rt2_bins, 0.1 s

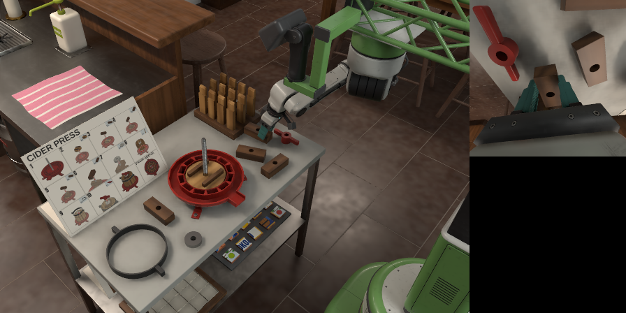R 710 -45 59, 29 3 -96, -9 100 0, 41. Base. Camera -80 1005 1172, 49 -54 -69, -74 -67 0

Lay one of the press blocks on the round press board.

0 131 138 145 128 128 141 170 128 128 128
